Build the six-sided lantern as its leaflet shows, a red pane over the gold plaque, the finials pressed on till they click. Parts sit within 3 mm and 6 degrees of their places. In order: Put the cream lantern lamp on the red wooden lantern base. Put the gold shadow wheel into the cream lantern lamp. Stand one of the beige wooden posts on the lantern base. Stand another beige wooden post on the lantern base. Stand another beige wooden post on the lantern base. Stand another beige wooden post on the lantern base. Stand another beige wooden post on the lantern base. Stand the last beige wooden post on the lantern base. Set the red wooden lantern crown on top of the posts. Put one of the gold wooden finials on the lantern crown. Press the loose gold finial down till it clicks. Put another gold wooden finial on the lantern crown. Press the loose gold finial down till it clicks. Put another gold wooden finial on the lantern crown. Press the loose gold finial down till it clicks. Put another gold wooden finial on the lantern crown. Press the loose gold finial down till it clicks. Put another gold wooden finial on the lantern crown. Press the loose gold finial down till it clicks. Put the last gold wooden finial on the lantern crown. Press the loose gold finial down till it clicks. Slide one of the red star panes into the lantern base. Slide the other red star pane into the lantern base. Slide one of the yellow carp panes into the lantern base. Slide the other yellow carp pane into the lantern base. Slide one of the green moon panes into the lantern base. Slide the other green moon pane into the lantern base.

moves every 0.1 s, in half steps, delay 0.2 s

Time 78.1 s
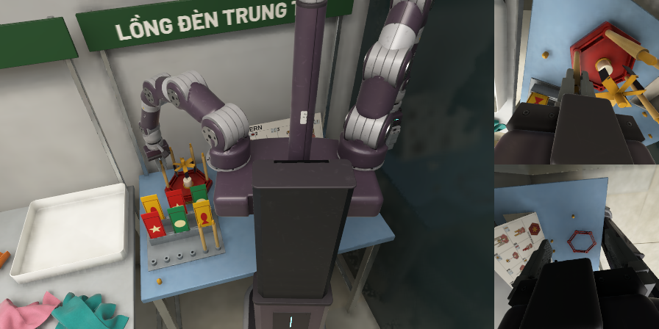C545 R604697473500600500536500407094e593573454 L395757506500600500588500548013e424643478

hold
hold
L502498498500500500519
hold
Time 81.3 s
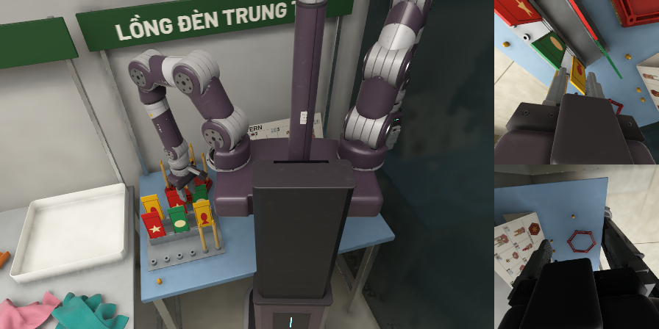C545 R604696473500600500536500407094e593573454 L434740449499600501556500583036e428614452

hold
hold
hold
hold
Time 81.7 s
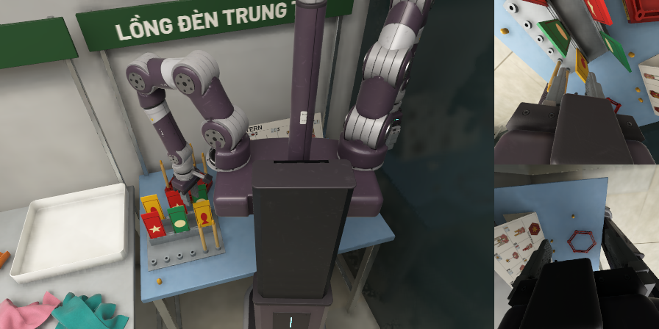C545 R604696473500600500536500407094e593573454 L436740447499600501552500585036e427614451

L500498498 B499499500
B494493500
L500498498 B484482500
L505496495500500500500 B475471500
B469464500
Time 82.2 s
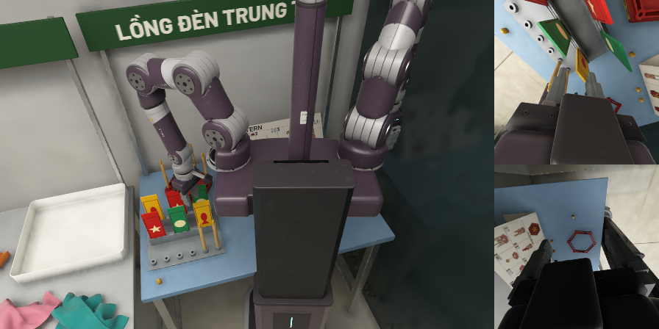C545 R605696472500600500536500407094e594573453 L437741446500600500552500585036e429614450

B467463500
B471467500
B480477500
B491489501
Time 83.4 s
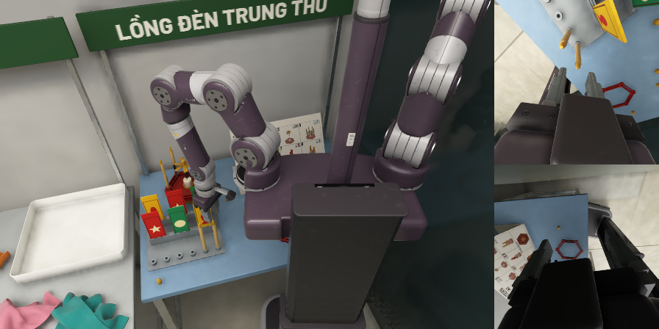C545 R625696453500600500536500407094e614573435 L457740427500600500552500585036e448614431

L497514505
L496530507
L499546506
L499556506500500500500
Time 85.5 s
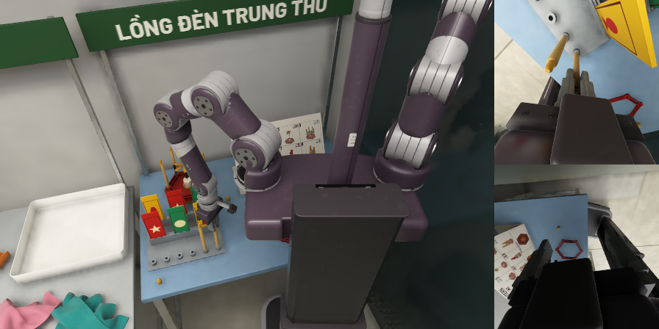C545 R625696454500600500536500407094e614573435 L456759429500600500552500585013e444634435

L517468555500528500500
L522468578500540500500
L523472593500544498500
L520476598500542498500
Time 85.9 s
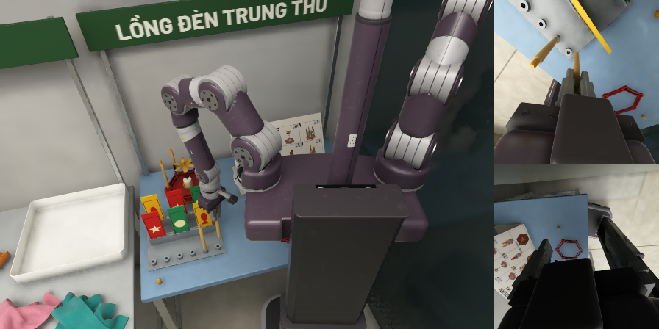C545 R625696454500600500536500407094e614573435 L460750440499600499569501573013e454624447

L510480600502534498500
L499486602502526498500
L481496600502516498500
L464502595
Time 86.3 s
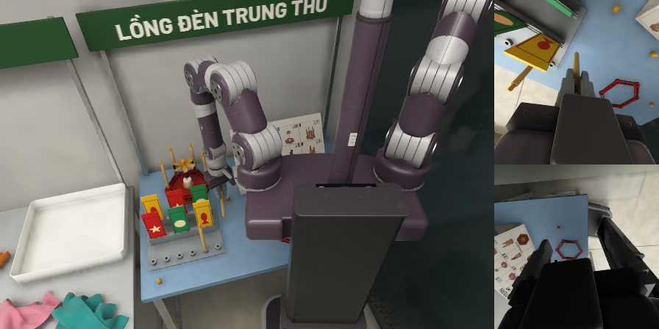C545 R625697454500600500536500407094e614573435 L463747460499600499584501554013e463620457

L443506586500498500500
L431510577500492500500
L422514569502488500500
L418514560502486500500
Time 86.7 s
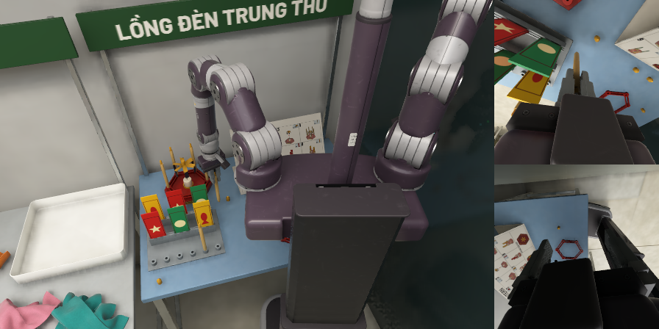C545 R625696454500600500536500407094e614573435 L452748482501600499585500553013e463624464

L425510548502486502500
L437508538502490502500
L456506525502494502500
L475504513502496502500
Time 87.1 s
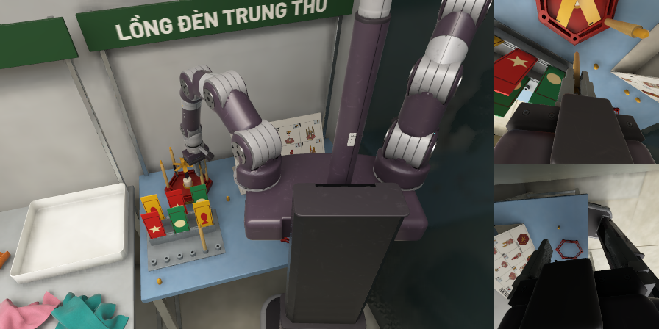C545 R625696454500600500536500407094e614573435 L437751492501600499580500560013e458631466

L489500506
hold
hold
hold
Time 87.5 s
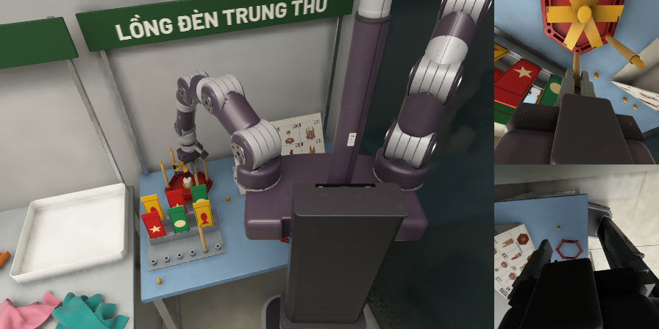C545 R625696454500600500536500407094e614573435 L432752495500600500579500562013e455635466

L502500498
L502504500
L502506502
L500508500
L500508498
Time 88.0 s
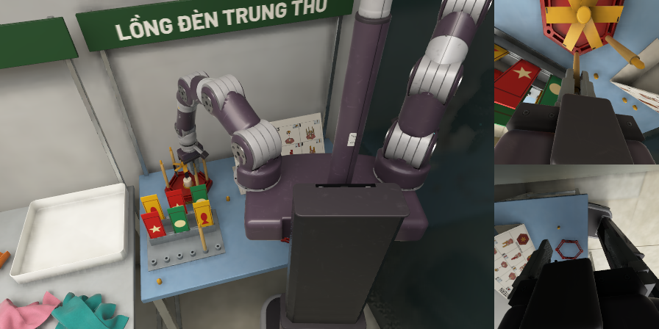C545 R625696454500600500536500407094e614573435 L432753496500600500579500562013e455636466

L500506498
L502506500
L502508498
L500508498
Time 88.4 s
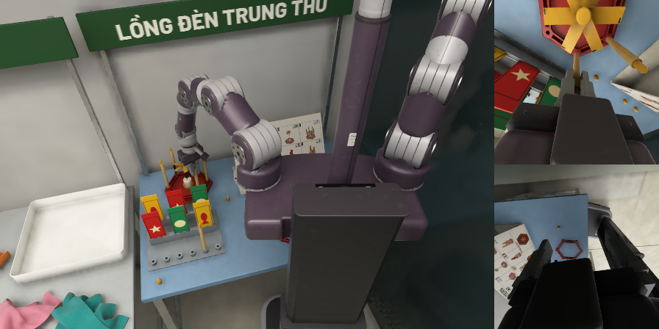C545 R625696454500600500536500407094e614573435 L432754496500600500579500562013e455638466

L500508498
L500508498
L500508498
L500508498
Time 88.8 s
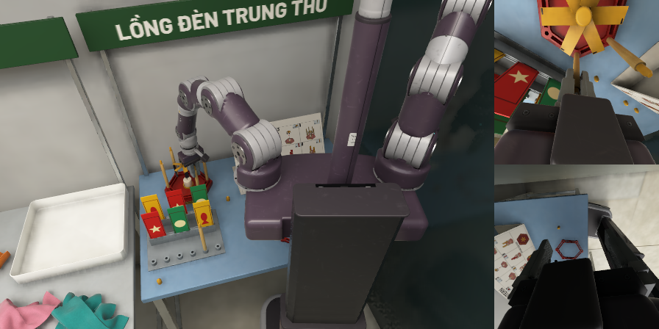C545 R625696454500600500536500407094e614573435 L432757496500600499579500562013e455640467

L500498498
hold
hold
hold
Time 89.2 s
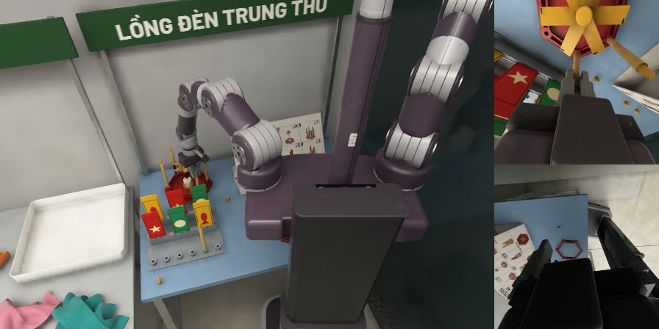C545 R625697454500600500536500407094e614573435 L432757496500600500579500562013e455641467

hold
hold
L502498498500498500519
hold
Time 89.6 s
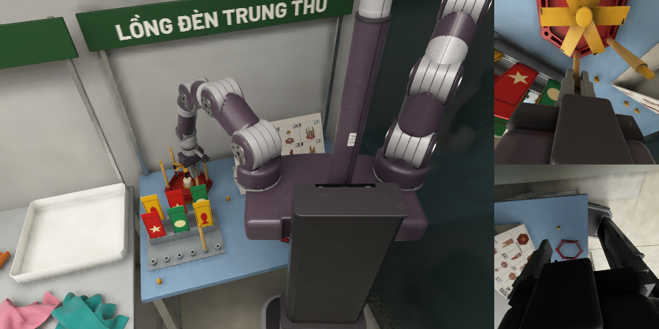C545 R625696454500600500536500407094e614573435 L432757496500600500579500562013e455641466

hold
hold
hold
hold
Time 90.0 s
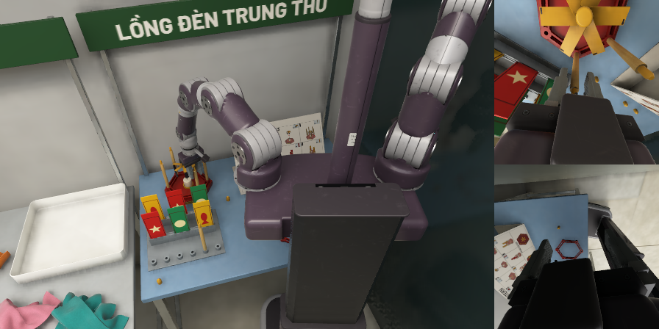C545 R625696454500600500536500407094e614573435 L432757496500600499578500562032e455641467

hold
L500482498
L500466498
L500448498
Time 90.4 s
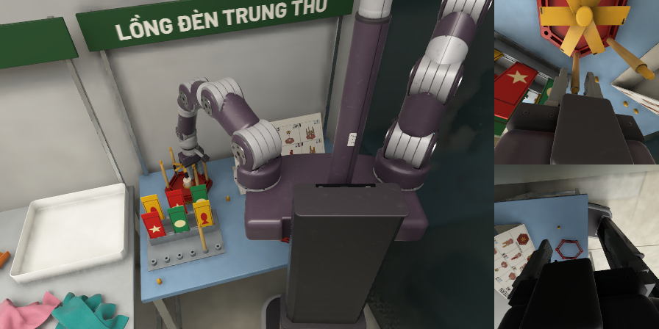C545 R625696454500600500536500407094e614573435 L432756496500600500578500562032e455639466

L503436496
L504442491
L506458481500500500504
L512474453500496498500
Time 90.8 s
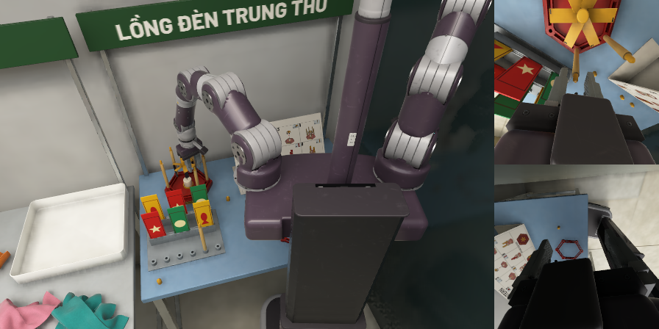C545 R625696454500600500536500407094e614573435 L432745496500600500578500562032e456631466

L518482426500492498500
L522486406500490500500
L524488397498488500500
L524492395498486500500
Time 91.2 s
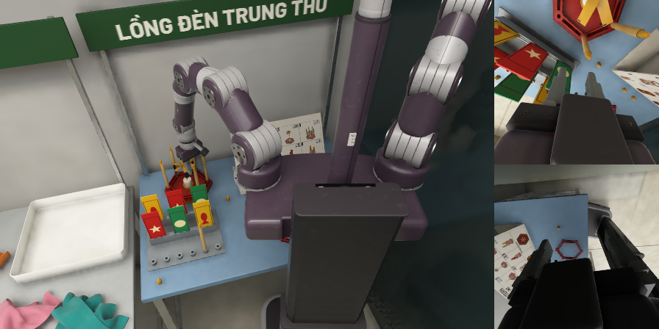C545 R625696454500600500536500407094e614573435 L435740482500600501575500566036e455619458

L524494397498484500500
L522496396498482500500
L520500396500480500500
Re500500502 L518506395500476500500e489498434
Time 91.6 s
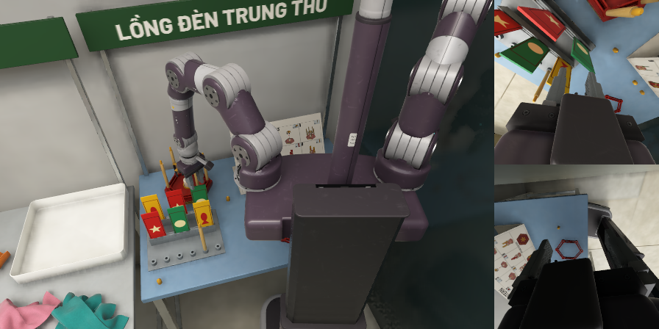C545 R625696454500600500536500407094e614573435 L440739459500600500567500574036e453613448

L516510395498472500500e483506433
Re504498503 L517514399500468498500e459510444
L515516409500468500500e454514445
L510520431498474500500e473522452
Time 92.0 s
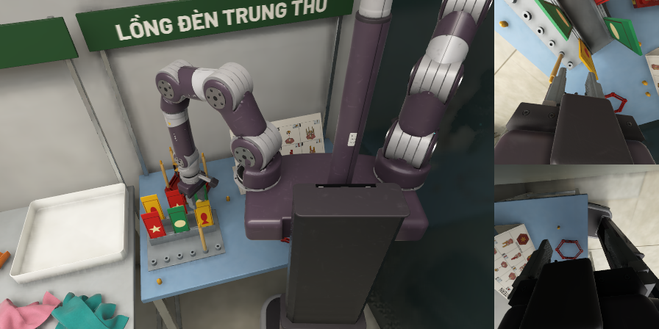C545 R625696454500600500536500407094e614573436 L443740439500600500553500585036e450613438

L506524450498480500500e481526465
L505536475
L504548491
L500554498
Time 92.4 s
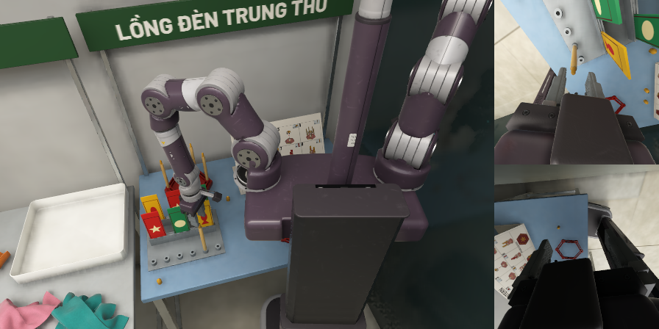C545 R625696453500600500536500407094e614573435 L445747426501600501537499593036e441620427

L500554500
L500542500
L502526500
L502510498
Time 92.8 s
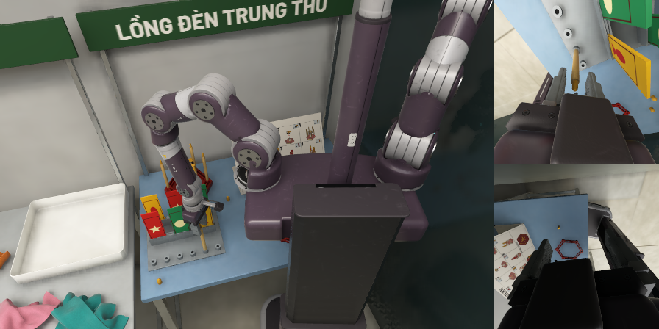C545 R625696454500600500536500407094e614573435 L445758425501600500537500593036e439629427

hold
hold
L500498500500498500464
hold
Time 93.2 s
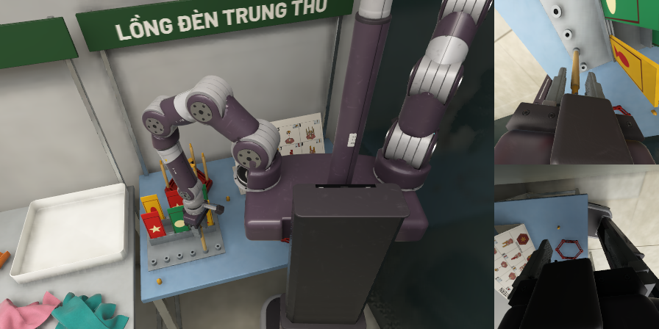C545 R625696454500600500536500407094e614573435 L445760425500600500537500593036e439633428

hold
hold
hold
hold
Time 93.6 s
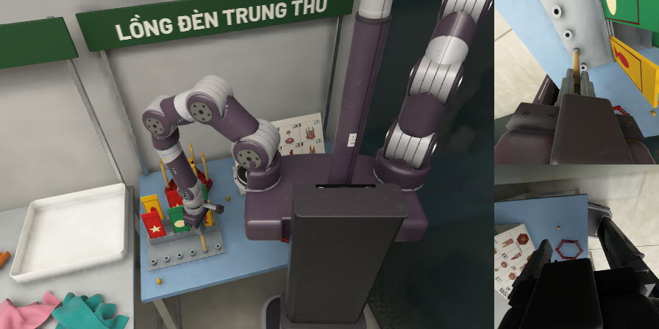C545 R625696454500600500536500407094e614573435 L445760425500600500537500593013e439633428

hold
hold
L502500500
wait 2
L502482500
L502462500
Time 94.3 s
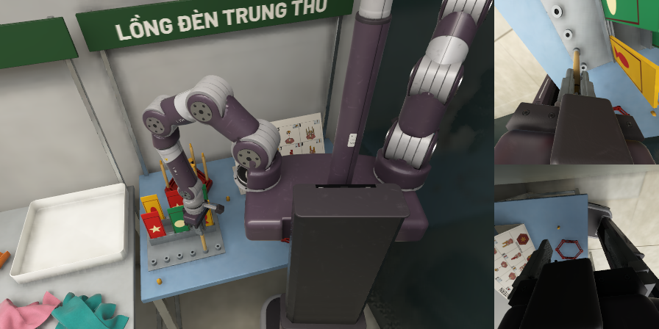C545 R625696454500600500536500407094e614573435 L445760425500600500536500593013e439633428

L500434502502502500500
L499408504
L499394506500502500500
L498392510498504498500
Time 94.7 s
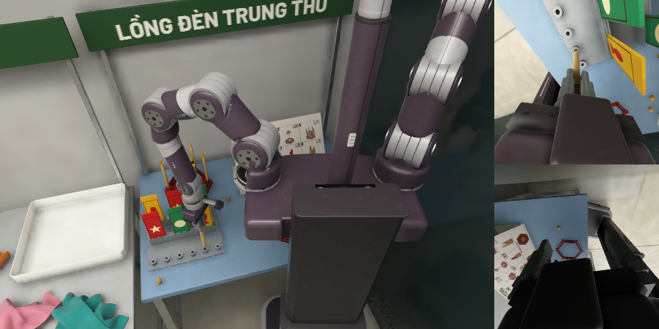C545 R625696454500600500536500407094e614573435 L445752426500600500537500593013e440625427

Re500500498 L494394517498508498500e539396500
L488396526500510498500e553404499
L482402539500512498500e566418497
L476410554500516498500
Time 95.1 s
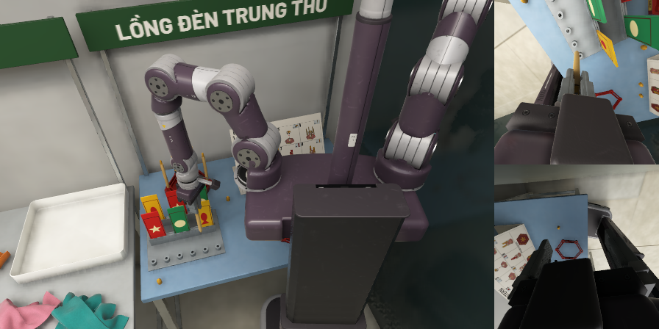C545 R625697454500600500536500407094e614573435 L444728428499600500540500592013e449602427

L471428572500520498500
L462448586500522500500
L452466594500518500500
L443480594502514498500
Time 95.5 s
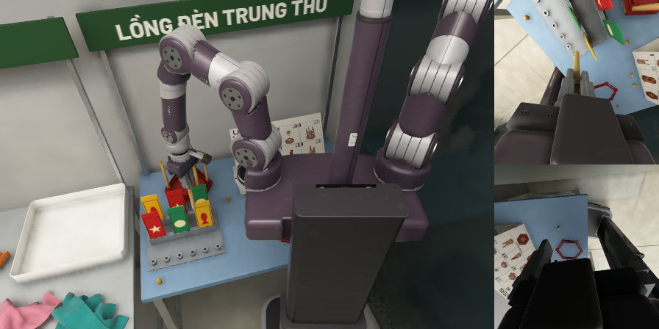C545 R625696454500600500536500407094e614573435 L439709440500600500551500586013e461587428

L436498589502512498500
L433516584502508500500
L437528585502506502500
L443532588502508502500
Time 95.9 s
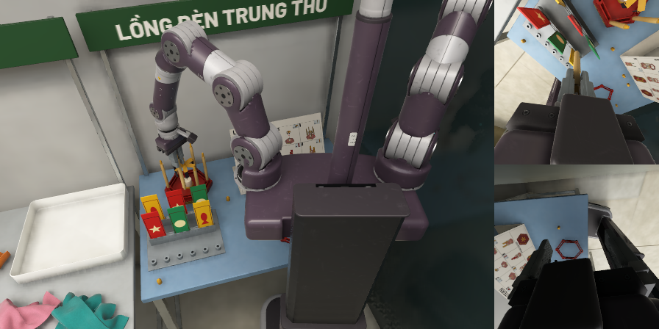C545 R625696454500600500536500407094e614573435 L426706462501600499561500579013e456593440

L453540588502508502500
L464550584504508501500
L474572564504506501500
L483592543
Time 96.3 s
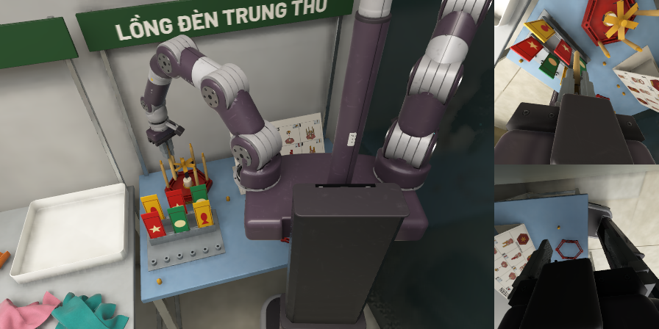C545 R625696454500600500536500407094e614573435 L414714481501600499565500576013e449608452

L490602527
L495604515
L496596507
L500580502
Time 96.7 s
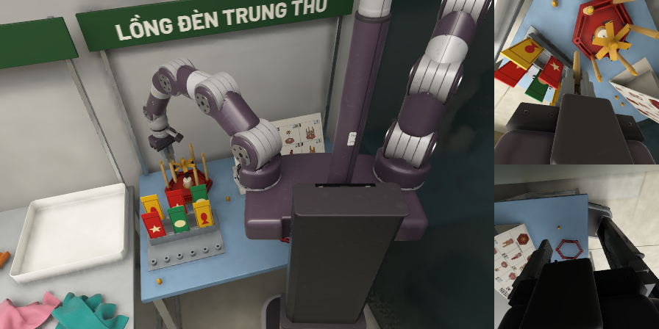C545 R625696454500600500536500407094e614573435 L411731490501600499567500574013e446623457

L502556500
L502534498
L502514498
L500502498
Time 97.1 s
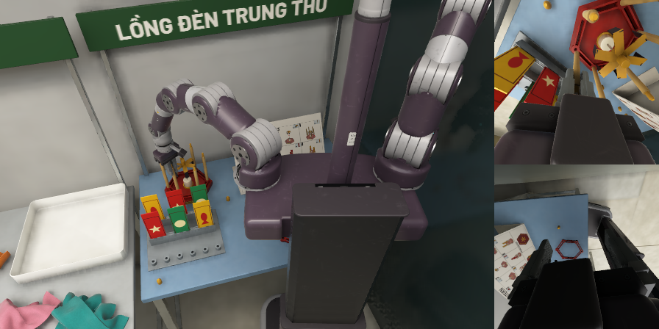C545 R625696454500600500536500407094e614573435 L410750491501600500567500574013e444641459

hold
hold
hold
L501502494
L502504492
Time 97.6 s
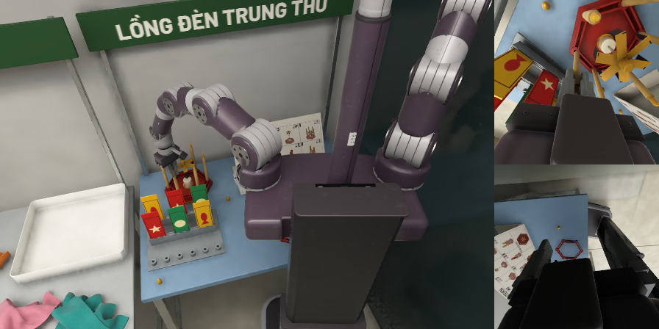C545 R625696454500600500536500407094e614573435 L410751491500600500567499574013e444641459

L502506492
L502506492
L501506494
L501508496
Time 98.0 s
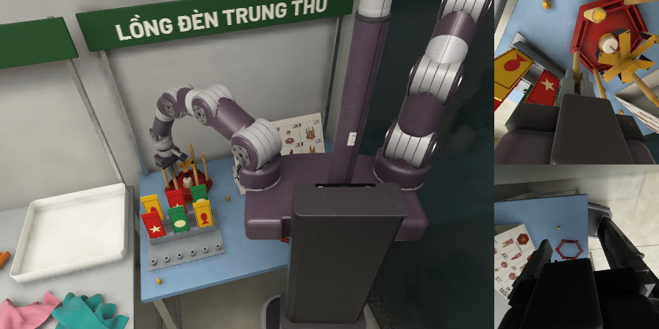C545 R625696454500600500536500407094e614573435 L410752490501600500567499575013e444642459

L500508498
L500508498
L502508498
L502508498
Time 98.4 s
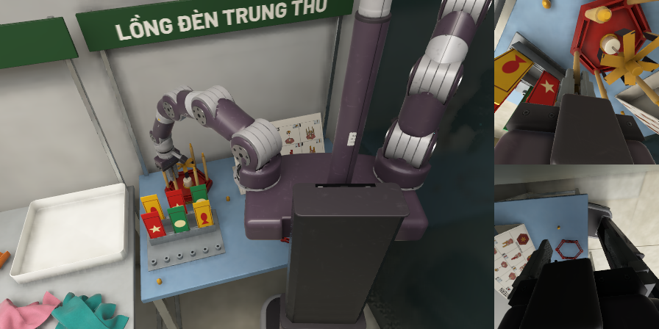C545 R625696454500600500536500407094e614573435 L410755489501600500567499575013e443644459

L502508498500500502500
L502508498
L500508498
L500498498
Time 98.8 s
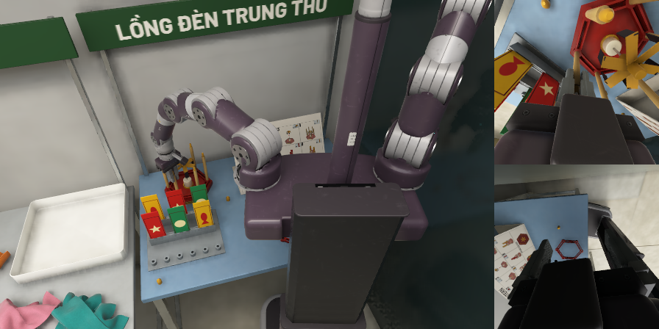C545 R625696454500600500536500407094e614573435 L410757490500600500567500574013e443646459

hold
L500498498
hold
hold
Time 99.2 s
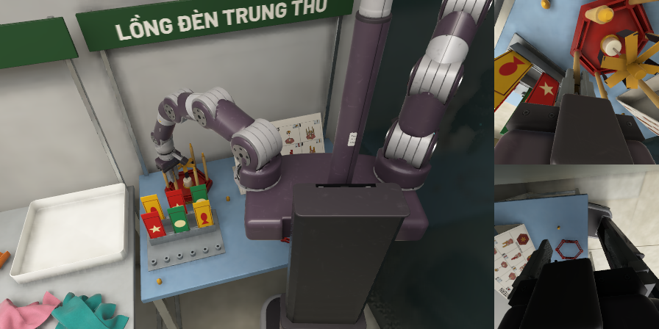C545 R625696454500600500536500407094e614573435 L410757490500600500567500574013e444646459

hold
L500498498500500500519
L500498498
hold
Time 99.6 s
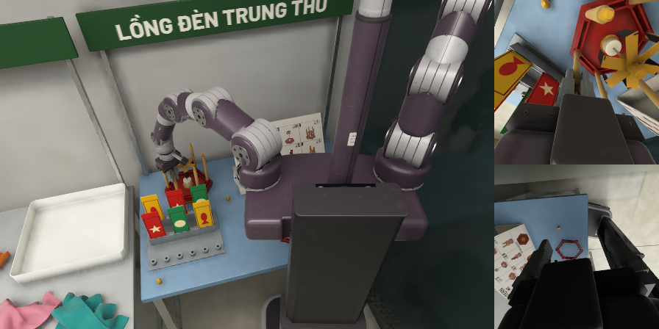C545 R625696454500600500536500407094e614573435 L410757489500600500567500575030e443646459

hold
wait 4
L503496496
hold
hold
